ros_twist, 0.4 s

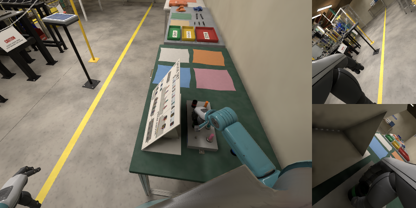R 392 -354 911, 4 -1 -100, 98 -22 4, 34, tips 16 22 124, 21 70 125, 4 71 125. L 332 332 952, 20 2 -98, -97 -10 -20, 96, tips 15 12 123, 21 -106 124, 4 -106 125. Base. Head -20 49. Camera 105 -27 1492, 62 -23 -75, -35 -94 0

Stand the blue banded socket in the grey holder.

right_twist: {linear: {x: -0.001, y: -0.001, z: 0.054}, angular: {x: 0.00, y: 0.00, z: 0.00}}
right_gripper: {position: 0.049}
right_thumb: {thumb_x: -0.003, thumb_y: -0.019, thumb_z: 0.000}
right_index: {index_x: 0.000, index_y: 0.018, index_z: 0.000}
right_middle: {middle_x: 0.000, middle_y: 0.016, middle_z: 0.000}
left_twist: {linear: {x: 0.000, y: 0.000, z: 0.000}, angular: {x: 0.00, y: 0.00, z: 0.00}}
left_gripper: {position: 0.096}
left_thumb: {thumb_x: 0.000, thumb_y: 0.000, thumb_z: 0.000}
left_index: {index_x: 0.000, index_y: 0.000, index_z: 0.000}
left_middle: {middle_x: 0.000, middle_y: 0.000, middle_z: 0.000}
cmd_vel: {linear: {x: 0.000, y: 0.000}, angular: {z: 0.000}}
head: {pan: 0.00, tilt: 0.00}
